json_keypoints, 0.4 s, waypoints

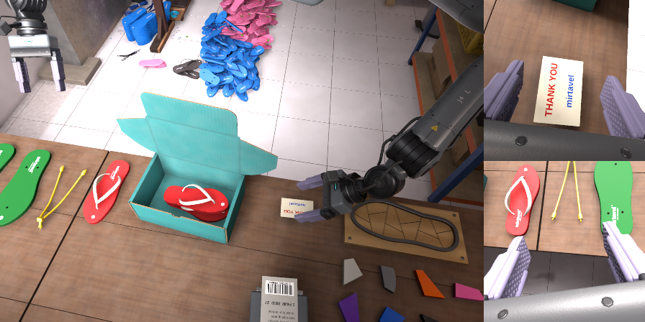R 598 -406 231, 56 32 -77, 50 -87 0, 78. L 512 287 66, 23 -70 -68, -95 -31 0, 82. Base. Camera 918 326 804, -50 -26 -83, -46 89 0
{"right": {"points": [531.0, -444.6, 323.6, 573.6, -364.0, 231.5, 621.9, -448.9, 231.5]}, "left": {"points": [484.2, 371.2, 147.2, 463.0, 271.5, 66.0, 560.0, 303.1, 65.9]}, "base": [0.0, 0.0, 0.000]}

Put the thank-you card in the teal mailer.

{"right": {"points": [532.3, -445.3, 324.6, 575.0, -364.9, 232.5, 623.4, -449.7, 232.6]}, "left": {"points": [480.1, 364.9, 104.5, 464.5, 260.8, 27.5, 560.0, 296.6, 27.5]}, "base": [0.0, -0.1, 0.000]}
